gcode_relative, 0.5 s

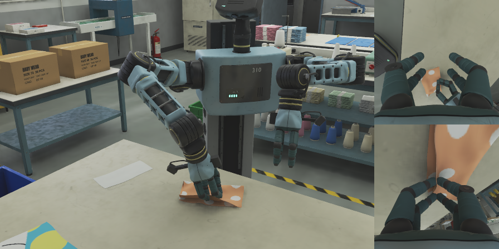R 534 -218 28, -10 34 -94, -95 26 19, 0, tips 18 -6 130, 19 7 130, -19 6 130, -19 -6 130. L 567 -32 132, 31 -16 -94, 83 -44 34, 46, tips 18 31 131, 19 -31 131, -19 -31 131, -19 31 131. Camera 1412 -423 593, -92 14 -37, 16 99 -2

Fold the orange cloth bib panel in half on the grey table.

T1 G91 G1 X6.5 Y-3.1 Z-0.2 A-1.3 B-4.6 C-1.5 S28.4
T1 M100 (thumb) 0.1 -10.1 1.5
T1 M100 (index) 0.0 12.4 2.9
T1 M100 (middle) 0.0 12.1 2.7
T1 M100 (ring) 0.0 -12.1 2.8
T2 G91 G1 X0.0 Y0.0 Z0.0 A0.0 B0.0 C0.0 S45.5
